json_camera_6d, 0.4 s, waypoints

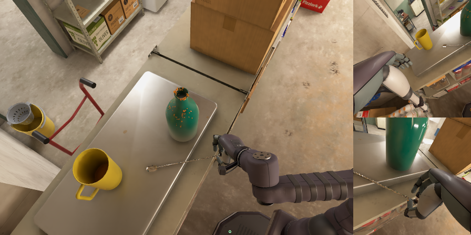R 143 139 834, -23 45 86, -19 -89 42, 8, tips 16 25 122, 16 60 123, 7 35 80, -9 32 70, -22 32 62. L 1 374 418, 4 42 91, 86 44 -25, 114, tips 15 24 137, 21 -109 141, 4 -109 140, -13 -110 136, -28 -111 118. Camera 2123, -4 -42 -91
{"right": {"position": [0.143, 0.139, 0.834], "rotation": [-0.955, 0.067, -0.288, -0.188, -0.889, 0.418], "gripper": 0.008, "thumb": [0.016, 0.025, 0.122], "index": [0.016, 0.060, 0.123], "middle": [0.007, 0.035, 0.080], "ring": [-0.009, 0.032, 0.070], "little": [-0.022, 0.032, 0.062]}, "left": {"position": [0.001, 0.374, 0.418], "rotation": [0.506, -0.792, 0.343, 0.862, 0.444, -0.245], "gripper": 0.114, "thumb": [0.015, 0.024, 0.137], "index": [0.021, -0.109, 0.141], "middle": [0.004, -0.109, 0.140], "ring": [-0.013, -0.110, 0.136], "little": [-0.028, -0.111, 0.118]}}

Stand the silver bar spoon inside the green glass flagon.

{"right": {"position": [0.144, 0.145, 0.846], "rotation": [-0.956, 0.066, -0.287, -0.187, -0.889, 0.418], "gripper": 0.008, "thumb": [0.016, 0.024, 0.122], "index": [0.016, 0.060, 0.123], "middle": [0.007, 0.035, 0.080], "ring": [-0.009, 0.033, 0.070], "little": [-0.022, 0.032, 0.062]}, "left": {"position": [0.001, 0.374, 0.418], "rotation": [0.506, -0.792, 0.343, 0.862, 0.445, -0.244], "gripper": 0.114, "thumb": [0.015, 0.024, 0.137], "index": [0.021, -0.109, 0.141], "middle": [0.004, -0.109, 0.140], "ring": [-0.013, -0.110, 0.136], "little": [-0.028, -0.111, 0.118]}}
